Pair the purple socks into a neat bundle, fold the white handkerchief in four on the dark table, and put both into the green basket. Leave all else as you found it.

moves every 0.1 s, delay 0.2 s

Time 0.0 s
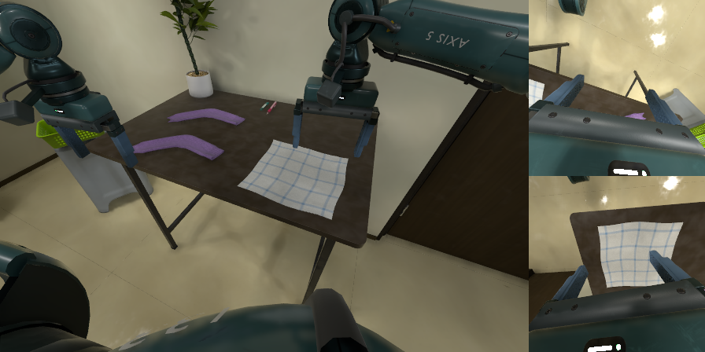C543 R531564338500600500403500525110e587519289 L418569334500600500403500524110e374531277

hold
B501501501
B503504502
B507509504
B510514506
B514519508
B517522509
B519526511
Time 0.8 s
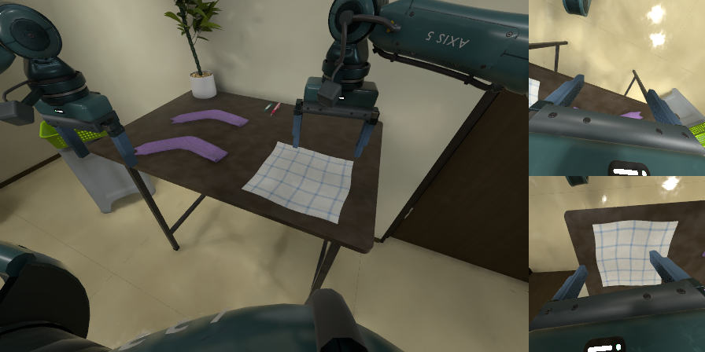C543 R531564338500600500403500525110e585519291 L418569334500600500403500524110e373531278

B521529512
B523532513
B525534514
B526536515
B527537516
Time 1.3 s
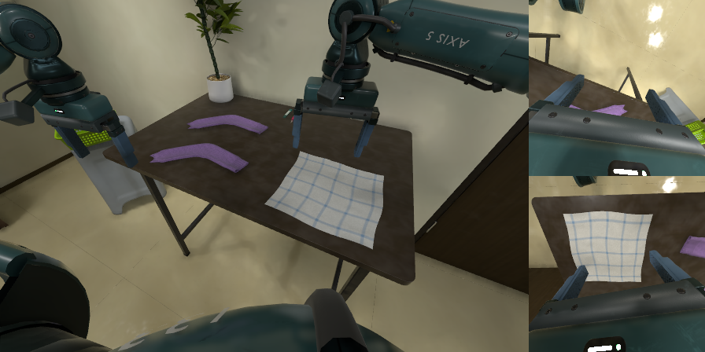C543 R531564338500600500403500525110e585519291 L418569334500600500403500524110e373531278

B527538517
B527538517
B527537516
B527536515
B525534514
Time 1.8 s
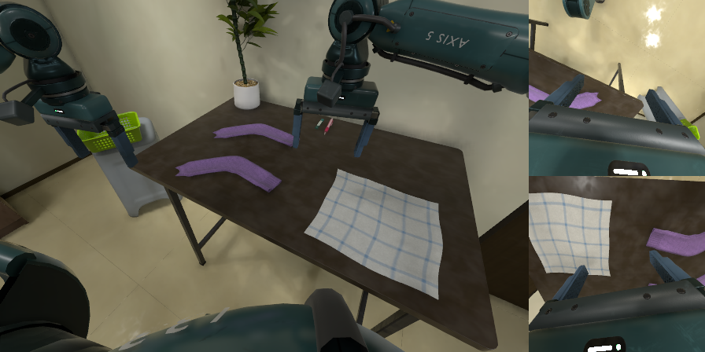C543 R531564338500600500403500525110e585519292 L418569334500600500403500524110e373531278

B523532514
B522530513
B520527511
B517523510
B514519508
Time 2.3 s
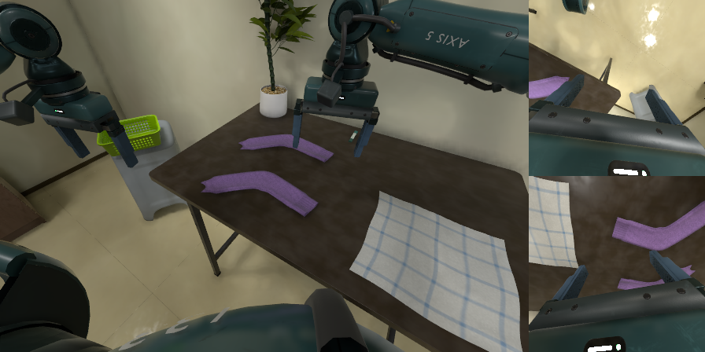C543 R531564338500600500403500525110e585519291 L418569334500600500403500524110e373531278

B511515506
B508510504
B504506503
hold
hold
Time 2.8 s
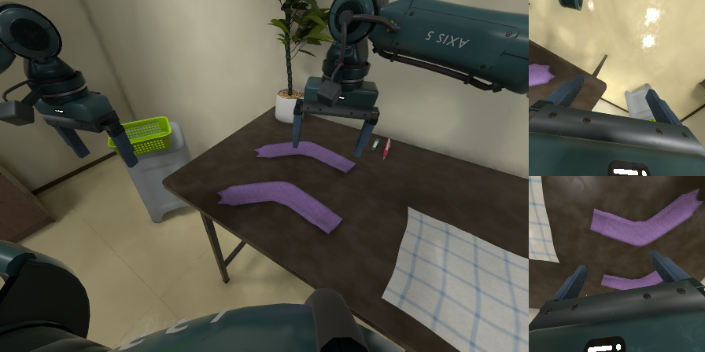C543 R531564338500600500403500525110e586519289 L418569334500600500403500524110e374531277

hold
hold
hold
R502503503500505500460 L509502504500505500460
R505506506500510500460 L519505510500510500460e508487514
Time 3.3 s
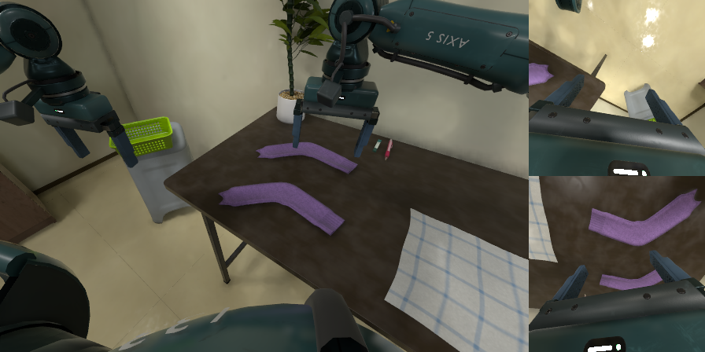C543 R531564338500600500403500525110e587519289 L418569334500600500403500524110e374531277

R508510510500516500460 L530509516500516500460e514485524
R510513514500521500460 L538511521500521499460
R511514515500523500460 L543512523500523499460
R512515515500524500460 L545512524501524499460
R512514515500524500465 L546512524501524499461
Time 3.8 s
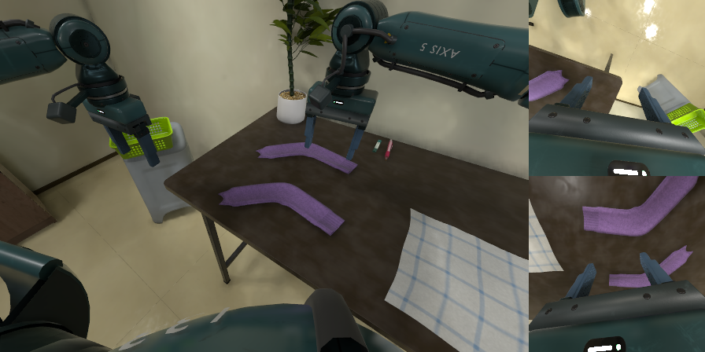C543 R535569343500600500413500550074e587521290 L432573342500600499413500550079e380524286

R511514516500524500500 L545512524500524500500
R511515516500524500500 L545513524500524500500e539490532
R512515515501524500500 L545513524501525499500e541493530
R512514515501524500500 L544512524501525499500
R512514515500524500500 L545511525501524499500
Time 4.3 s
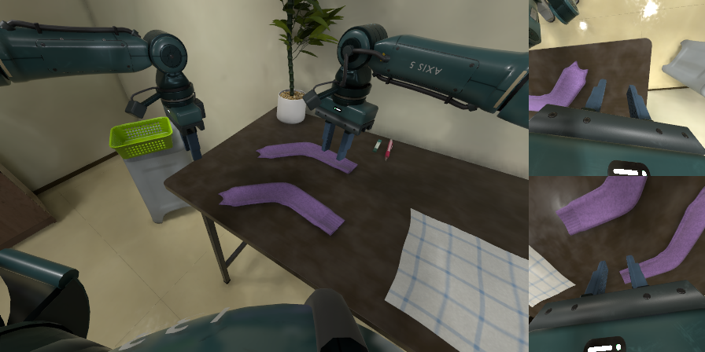C543 R542578352500600500448500586035e585526291 L459580357500600499448501585035e404516309

R511515516500524500500 L545512525501524500500
R511514516500524500500 L545512525501524500500
R511514515500524500500 L545511525501525499500
R512514515501523500500 L544511525501524499500e550512514
R511514514501522500500 L542511524501523500500e552513510
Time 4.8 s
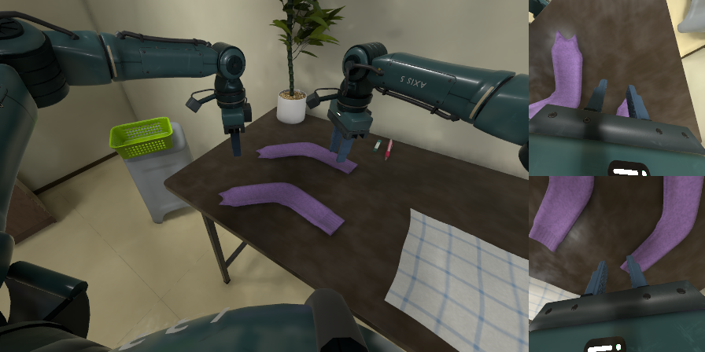C543 R548586361500600499492501600035e581530294 L483587371500600499491501600035e428521322

R510513513500521500500 L539510522501521500500e552516507
R507510511500516499500 L530507517501517500500
R505506507500511499500 L519504512502511500500
R503502503 L509501506501505500500
hold
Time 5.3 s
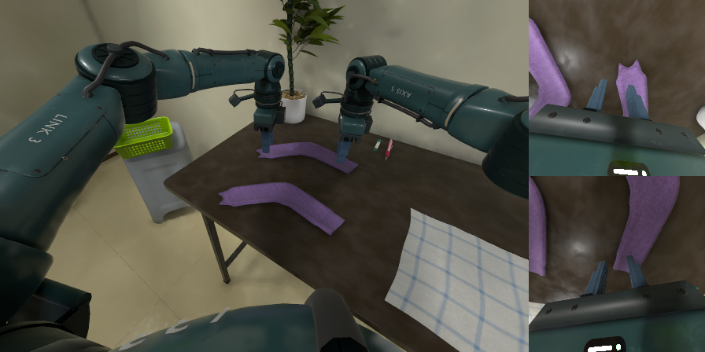C543 R553591367500600499525501597035e575535296 L501592381500600499525501597035e452528325

R500500500
L499500501501500500500
hold
R501502499501501500500 L500501500
R505510496503502500500 L501509500502501499500
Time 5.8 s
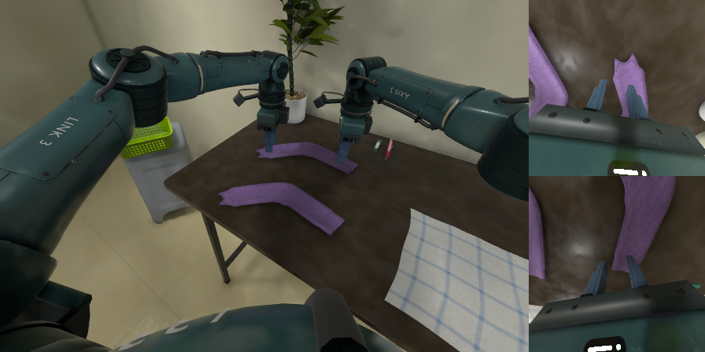C543 R553592367500600500526500596035e575535296 L502592381500600500527500596035e453529325

R509519492504503499500 L501519499504503498500
R507522492503502499500 L501523499
R504521495 L501521499502501499500
R502520498 L501519500
R501517500 L500517500
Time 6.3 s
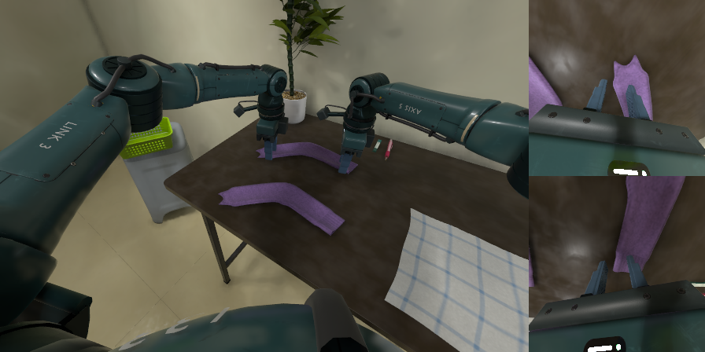C543 R556600364502600504529495596035e584537293 L503601381502600504529495595035e450532326

R500513500500501500500 L500515500
hold
hold
hold
R500509500 L500510500
